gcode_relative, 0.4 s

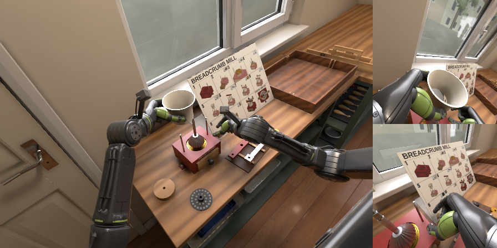R 544 -97 113, 53 40 -75, 59 -81 -1, 18, tips 15 24 124, 15 70 125, 6 43 74, -10 40 66, -21 39 60. L 582 39 261, -8 -84 -53, -99 10 -1, 71, tips 15 -4 125, 24 -91 125, 6 -89 125, -10 -43 56, -22 -42 51. Base. Camera 109 237 682, 66 -31 -69, -54 -83 -13

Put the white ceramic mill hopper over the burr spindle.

T1 G91 G1 X0.0 Y-0.5 Z-0.1 A0.0 B0.0 C0.0 S17.9
T2 G91 G1 X-10.5 Y-27.4 Z-53.2 A0.2 B0.1 C-4.8 S56.4
